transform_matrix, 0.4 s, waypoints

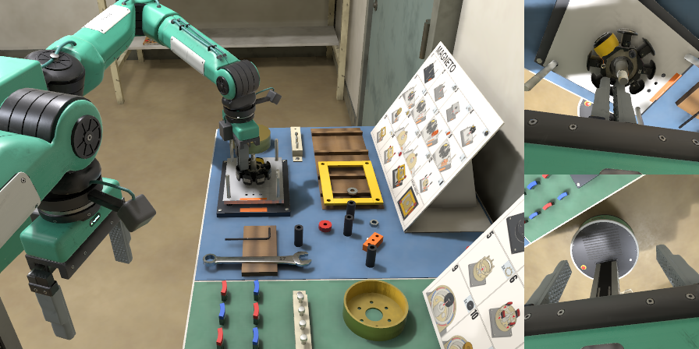R 403 -130 284, 0 0 -100, 0 -100 0, 110. L 351 480 64, 0 1 -100, 66 -75 -1, 6. Base. Camera 730 -471 731, -27 78 -57, 95 31 -2
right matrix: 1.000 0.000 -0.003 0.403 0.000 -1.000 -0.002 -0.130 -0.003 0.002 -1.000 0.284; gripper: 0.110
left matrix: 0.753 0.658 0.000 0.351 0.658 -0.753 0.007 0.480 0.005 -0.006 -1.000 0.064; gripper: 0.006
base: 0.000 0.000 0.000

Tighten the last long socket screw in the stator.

right matrix: 1.000 0.000 -0.003 0.403 0.000 -1.000 0.000 -0.130 -0.003 0.000 -1.000 0.284
left matrix: 0.970 -0.242 0.004 0.350 -0.242 -0.970 0.002 0.484 0.003 -0.003 -1.000 0.064; gripper: 0.000
